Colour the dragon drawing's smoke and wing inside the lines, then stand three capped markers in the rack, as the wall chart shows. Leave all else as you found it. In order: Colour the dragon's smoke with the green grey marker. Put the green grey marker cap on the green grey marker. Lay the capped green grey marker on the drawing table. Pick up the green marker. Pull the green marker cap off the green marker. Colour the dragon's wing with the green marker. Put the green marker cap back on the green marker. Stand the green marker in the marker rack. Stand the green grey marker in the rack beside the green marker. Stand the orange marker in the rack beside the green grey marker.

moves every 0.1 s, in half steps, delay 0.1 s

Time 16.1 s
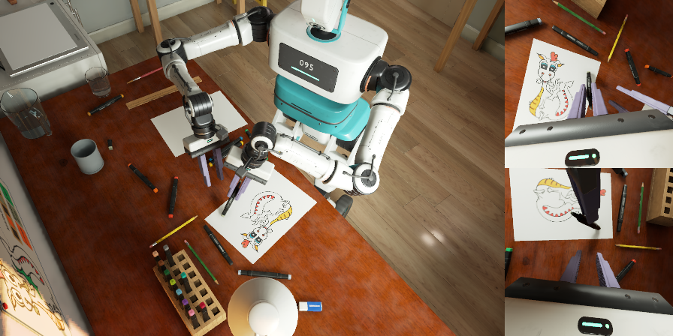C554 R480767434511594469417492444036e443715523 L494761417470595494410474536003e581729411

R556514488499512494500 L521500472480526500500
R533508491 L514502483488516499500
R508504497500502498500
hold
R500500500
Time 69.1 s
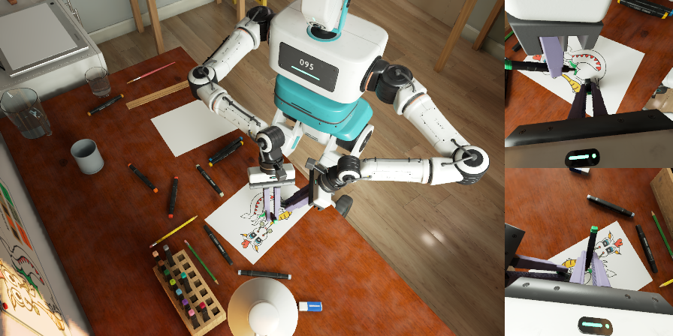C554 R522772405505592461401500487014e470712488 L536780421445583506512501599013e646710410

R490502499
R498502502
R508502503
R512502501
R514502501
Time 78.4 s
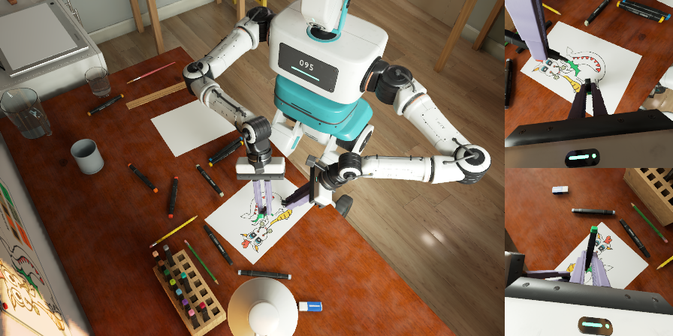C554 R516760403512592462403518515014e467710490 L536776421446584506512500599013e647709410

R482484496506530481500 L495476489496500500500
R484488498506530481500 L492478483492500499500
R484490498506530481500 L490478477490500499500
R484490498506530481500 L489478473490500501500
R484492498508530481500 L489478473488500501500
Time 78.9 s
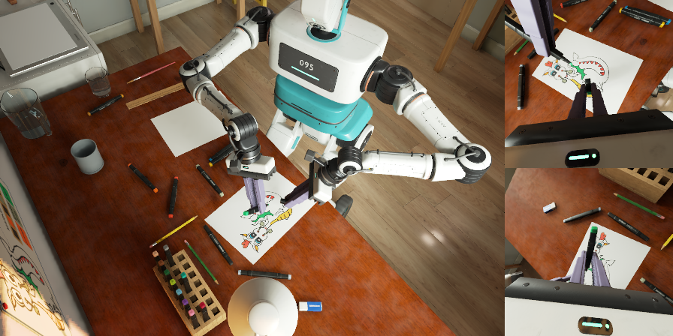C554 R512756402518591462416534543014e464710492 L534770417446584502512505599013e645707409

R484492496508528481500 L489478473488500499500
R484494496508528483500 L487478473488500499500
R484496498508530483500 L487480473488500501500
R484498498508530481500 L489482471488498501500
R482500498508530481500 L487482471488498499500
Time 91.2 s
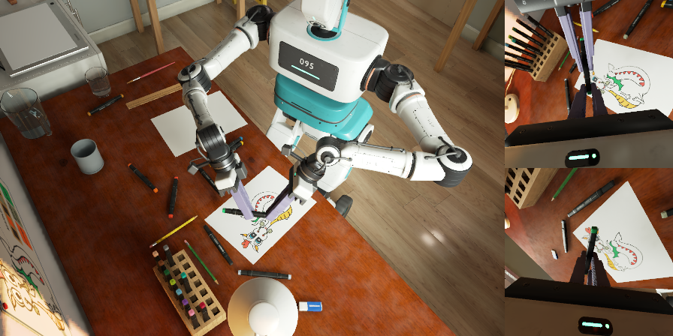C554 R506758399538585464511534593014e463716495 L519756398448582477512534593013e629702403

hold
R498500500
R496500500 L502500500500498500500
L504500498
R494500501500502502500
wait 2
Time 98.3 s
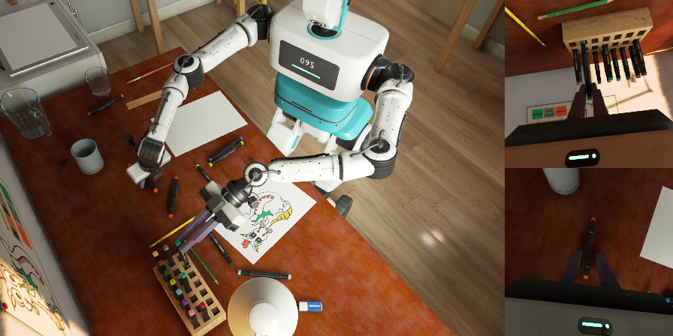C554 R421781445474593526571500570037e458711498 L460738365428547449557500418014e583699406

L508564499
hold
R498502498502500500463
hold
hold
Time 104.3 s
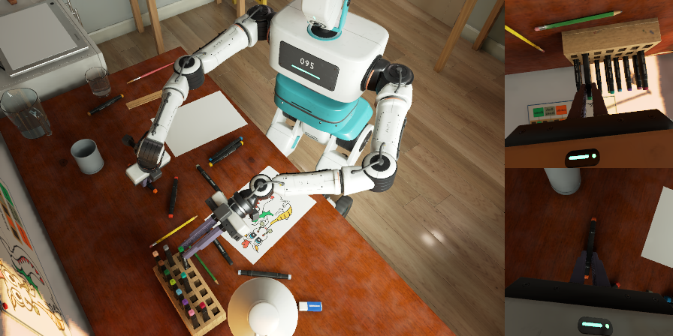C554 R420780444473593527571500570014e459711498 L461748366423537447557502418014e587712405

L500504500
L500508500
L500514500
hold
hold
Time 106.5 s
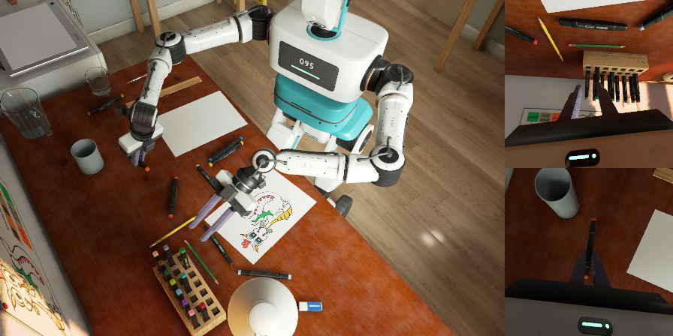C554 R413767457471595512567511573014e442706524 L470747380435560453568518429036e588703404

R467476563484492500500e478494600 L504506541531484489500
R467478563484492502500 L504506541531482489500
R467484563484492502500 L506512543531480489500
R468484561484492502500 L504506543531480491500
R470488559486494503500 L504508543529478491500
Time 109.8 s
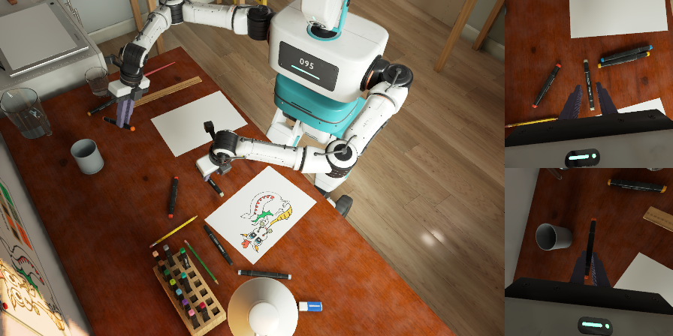C554 R399758487468593482557534574014e439704571 L474769444478593530580500560036e564714417

hold
hold
L500502500
L498512502
L495526506
L493538507
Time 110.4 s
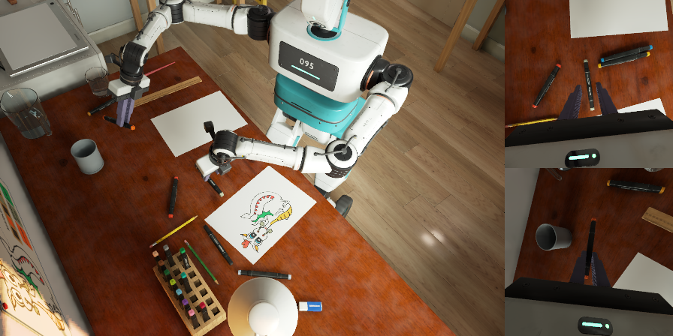C554 R399758487468593482557534574014e439704572 L474770444478593530580500560036e564715418

L493544509500498500500
L495540508
L495530506
L498516504
hold
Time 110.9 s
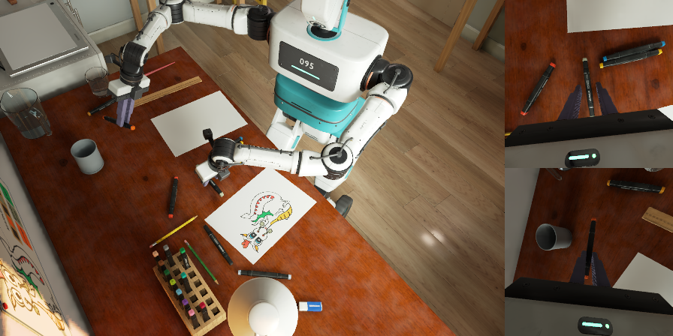C554 R399758487468593482557534574014e439704572 L472780446477593530580500561036e562720420

hold
L500500498500500500464
hold
hold
hold
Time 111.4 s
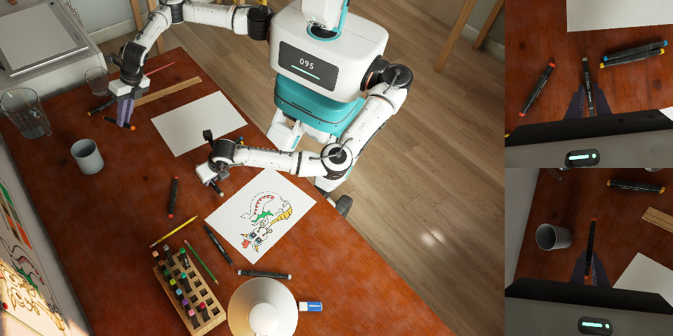C554 R399758487468593482557534574014e439704572 L472781446477593530580500561014e562720420

hold
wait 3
L500482498
L503466492498502500500
L505456474492510501500
L506454456484518502500
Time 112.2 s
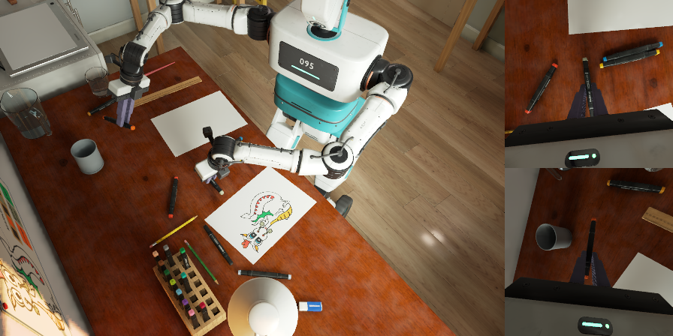C554 R399758487468593482557534574014e439704572 L473776445478593529580501559014e562718419

L504458444478524504500
L504466442474526503500
L504470440474528503500
L504470440473528505500e507462491
L504472438473526505500
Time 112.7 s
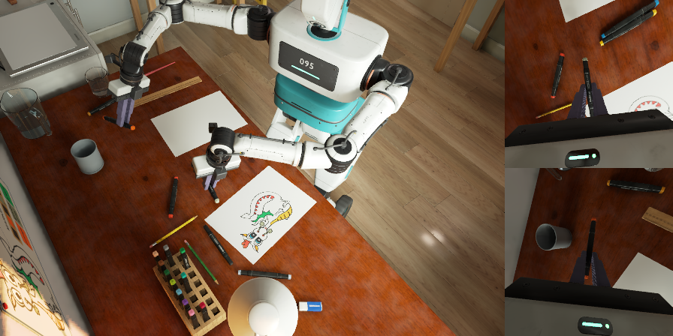C554 R399758487468593482557534574014e439704572 L474766429479597513592515536014e562709418

L502472440475526506500
L502474442475526506500
L502474442473526507500
L502476440473526507500
L502478440473526505500
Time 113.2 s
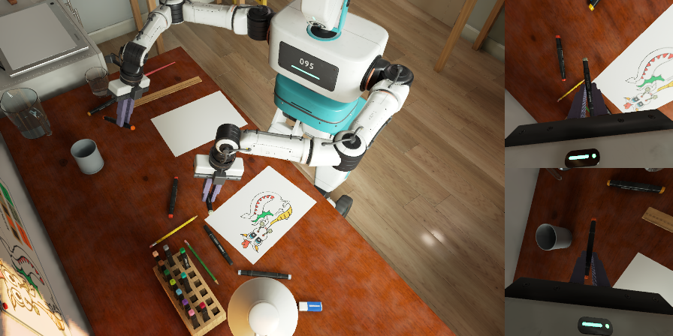C554 R399758487468593482557534574014e439704572 L474758413474596494596527507014e566702415

L500480442473526505500
L500478444473526507500
L500480444473524509500
L500482444473524509500
L500484446471524507500
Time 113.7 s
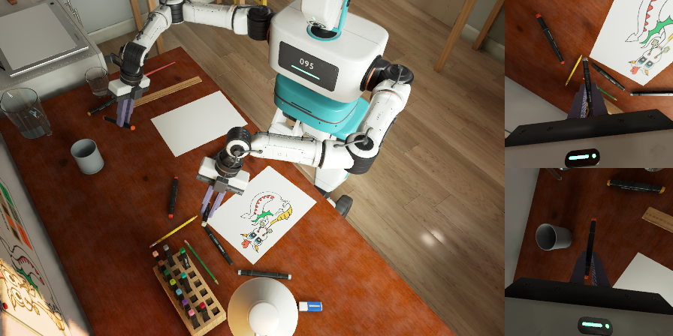C554 R399758487468593482557534574014e439704572 L474753397464590478592531476014e572700411

L500484446471522507500
L500484446471522509500
L500486446471522509500e540498484
L499488448471522509500
L499486450471520509500
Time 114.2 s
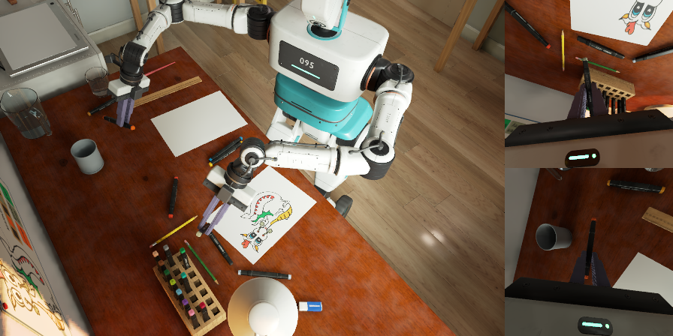C554 R399758487468593482557534574014e439703572 L474748382450579463581527449014e581699406

L499490448469518511500
L497488449469518511500
L499490450469518511500
L501490450469516511500
L499490452467516513500
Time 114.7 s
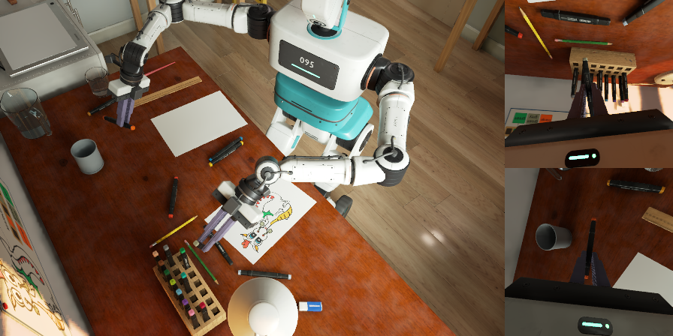C554 R399758487468593482557534574014e439703572 L473745368436560452568516429014e591702403

L497492453467514513500
L497496453469512511500
L495500455473510509500
L488510465483508506500
L482518478494504503500
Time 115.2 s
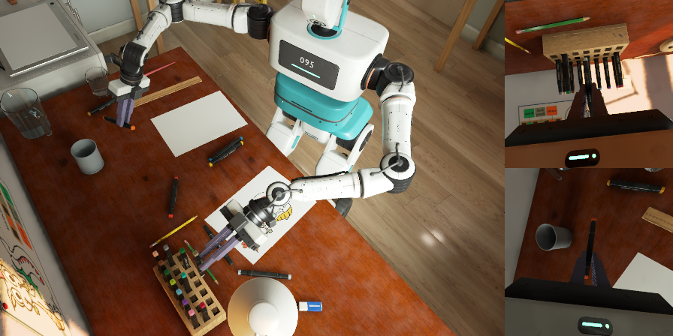C554 R399758487468593482557534574014e439703572 L472745355425539447558501419014e597709402

L487512491498500502500
L496504498
hold
hold
hold
Re500514500 L498510500
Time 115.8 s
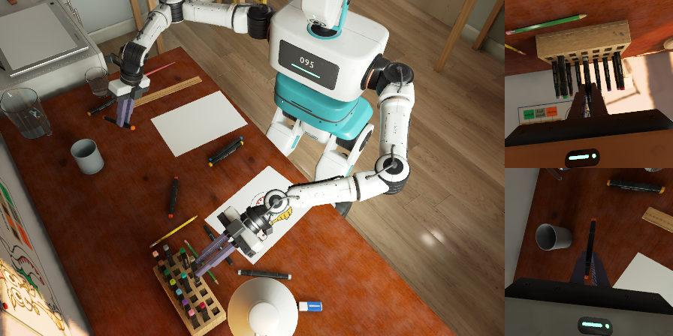C554 R399758487468593482557534574014e440703572 L470747353424537447557500418014e594711403

L498520500
R500500500 L498526500498500498500
L500526500
L502538500
L500544500
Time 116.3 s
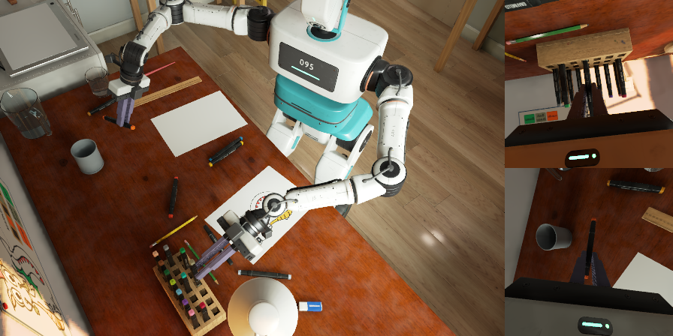C554 R399758487468593482557534574014e439704572 L470753353424538447557499418014e594715403

L500542500
L500534500
L500518500
hold
hold
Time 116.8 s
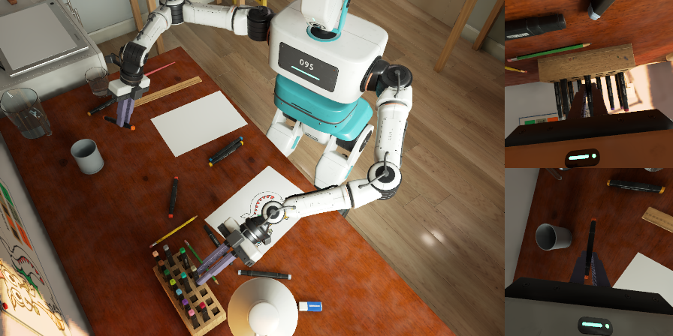C554 R399758488468593482557534574014e439705572 L470761353424538447557499418014e593721405

L500502500500500500513
hold
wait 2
L500500500
hold
R500500504500496502500 L504496502
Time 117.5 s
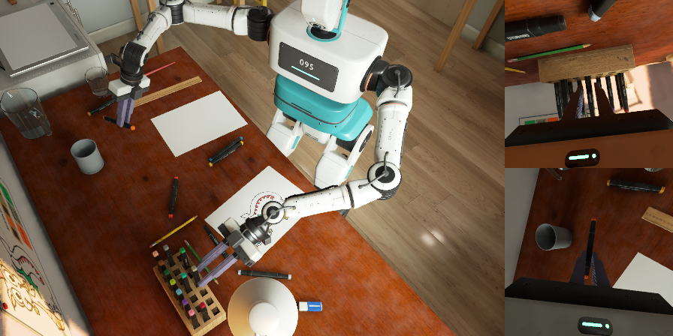C554 R399758488468593482557534574014e439705572 L470761353424538447557499418027e593721405

R501502510501492506500 L511494507
R500504522505486511500 L522488516
R499506534511480515500 L534482526
R498506542512474519500 L541482534
R498506544512472521500 L543486547
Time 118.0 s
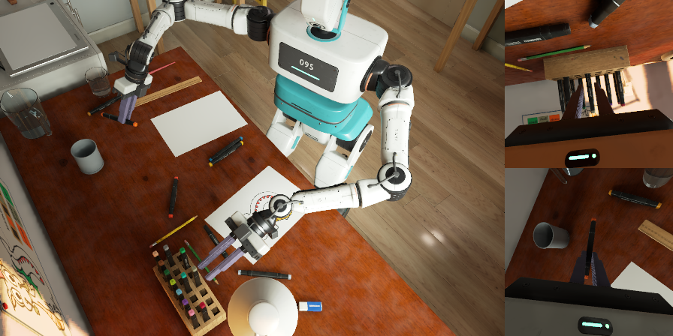C554 R399759493461590482544535583014e441705577 L476758357424537446558499418027e599720403

R498504544514474522500 L543494555
R500504542514474522500 L541498554
R500502540516474522500 L534502546
R500502540516474520500 L523506532
R498500538516474520500 L512504517
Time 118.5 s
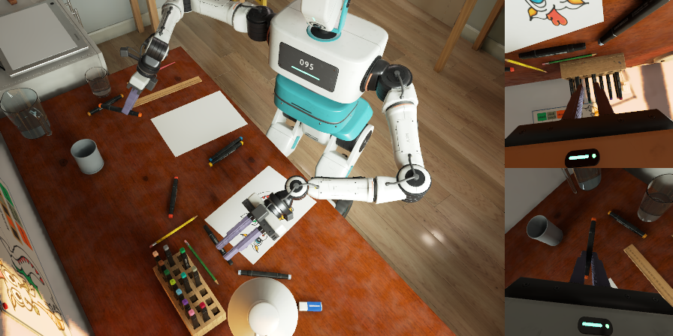C554 R398760505447583482513529595014e447704590 L486757371424537446557499418027e611722403

R498498538516474522500
R500496536516474522500
R501496534516474520500
R501494534518476520500
R501492534518476520500
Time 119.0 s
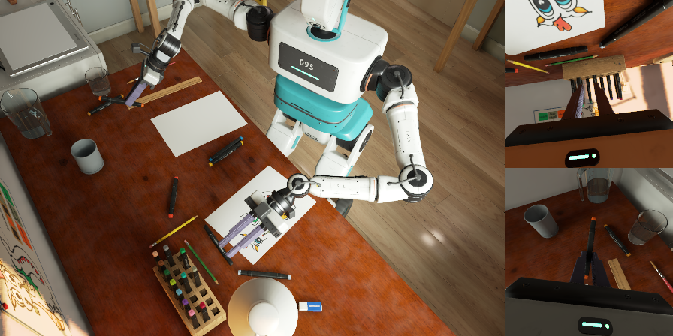C554 R398759515436574480485513598014e455702601 L487758372424538446557499418027e613722403

R501490532518474520500
R503488530518474520500e538492538
R503486530518476520500e539494534
R501482528520476518500
R501482526522476518500
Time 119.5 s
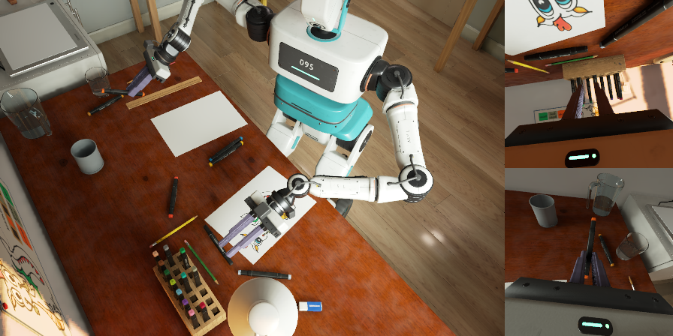C554 R399756524428565476461491592014e465700611 L487758372424538447557499418027e613722403

R500480524522476516500
R500476522522476516500
R500474520522476516500
R500472516525476515500
R499472514525478515500
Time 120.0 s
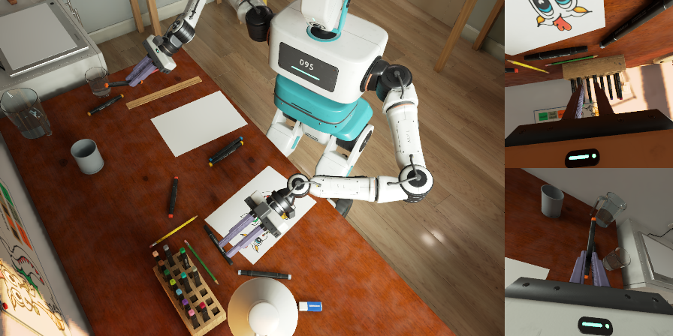C554 R399749530424559472445464575014e475695617 L487757372424538447557499418027e613722403

R499470508525478515500
R498468504527478515500
R498468502529480513500
R498468498529480513500
R497468492529480513500e494492495
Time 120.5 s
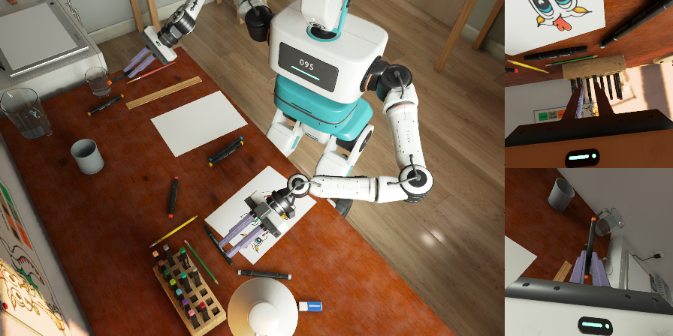C554 R399741531423557472437440550014e479690619 L487758372424538446557499418027e613722403

R497468488529482513500
R498470484529482513500
R498472480531482513500
R496472478531484513500
R497474474529484513500
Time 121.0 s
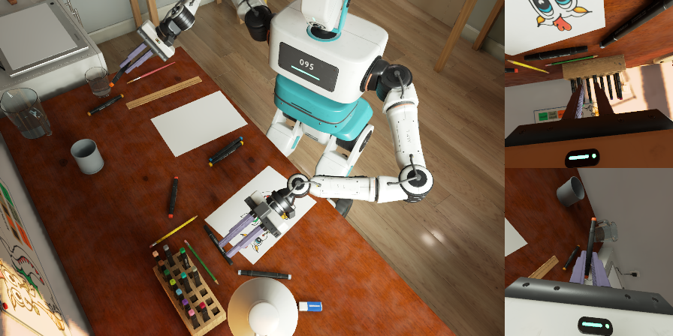C554 R398732527421556474439423519014e476687616 L487757372424538446557499418027e613722403

R495476471529484513500
R495478469531484515500
R494480465531484515500
R494482463531484515500
R494484461531484515500
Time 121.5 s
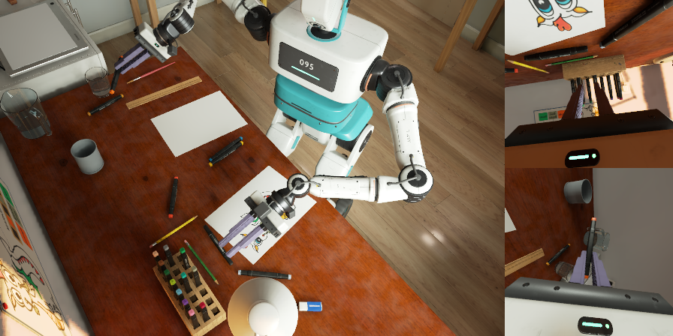C554 R397726519418552477450415486014e465690609 L487758372424538446558499418027e613722403

R492484459528484517500
R493486455528484517500
R493488451528486517500
R493490447530486517500
R494492443530486517500
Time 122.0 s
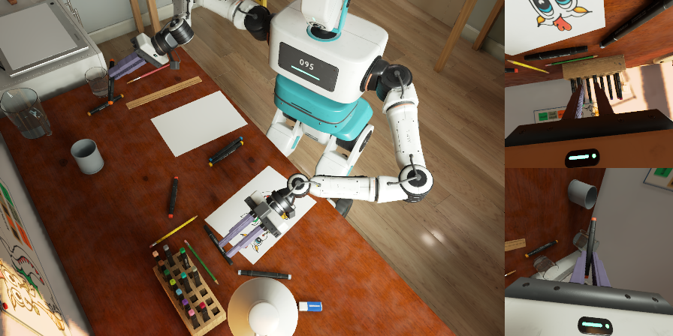C554 R395723506414546479467417455014e452700597 L487757372424538446558499418027e613722403

R494492439531486515500
R497490433531486515500
R499490428530486517500e473538413
R504490422531486515500
R509486416533488515500
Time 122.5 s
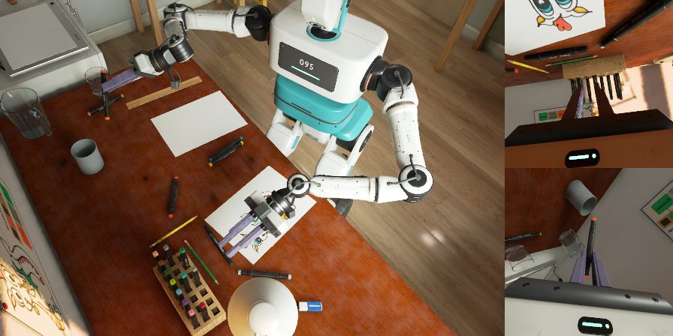C554 R394720488410539480486431429014e441715574 L487758372424538446558499418027e613722403

R511484409533490513500
R518482403533490511500
R522480402533490511500
R526478402533492509500
R530476401533492507500
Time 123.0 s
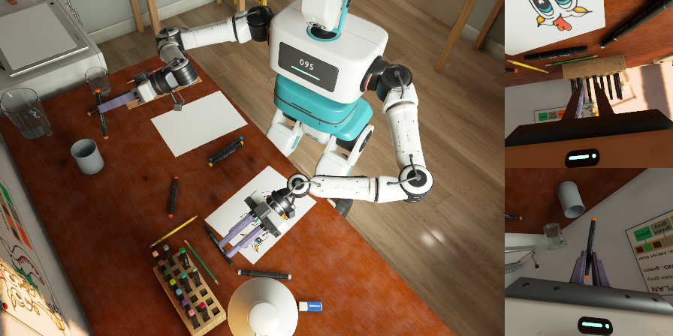C554 R398715462408535484499457410014e438718543 L487757372424538446558499418027e613722403

R534474401534492505500
R538474405532492503500
R542474408530492503500
R545474412530492501500
R540478428526494501500
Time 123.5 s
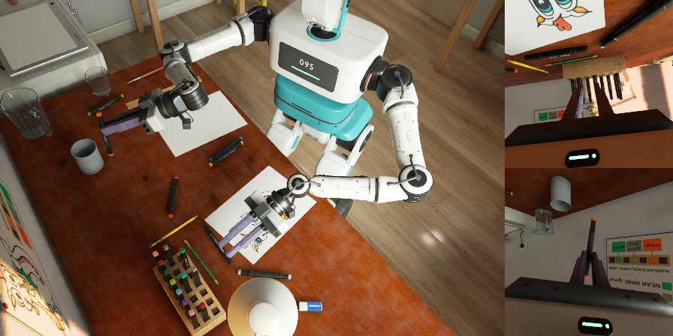C554 R408708436407536490506488401014e447709513 L487758372424538446558499418027e613722403

R529484449518494500500
R517492472510496499500
hold
hold
hold
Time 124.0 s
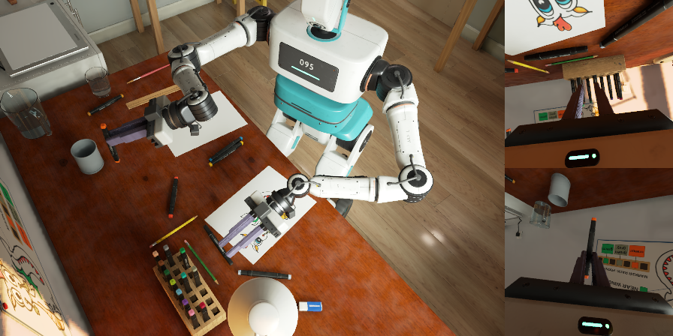C554 R413705426408538492509500400014e456702500 L487758372424538447557499418027e613722403

hold
B500500501
B500500507
B500500520
R502500496 B500500535
L502500498 B500500548
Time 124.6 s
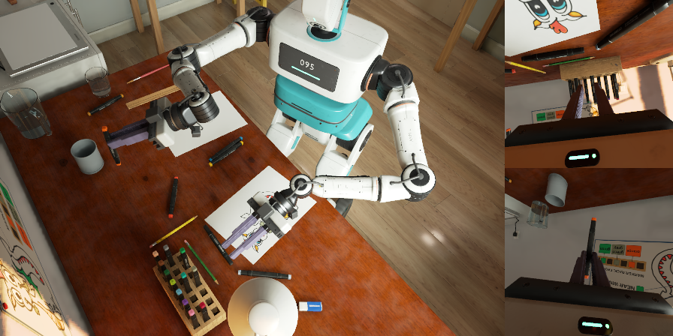C554 R416705422408538489511500401014e456703497 L491758370426538444560499420027e616722404

L504500498 B500500558
R502498498 B500500565
B500500570
B500500572
R500500500500498500500 B500500571
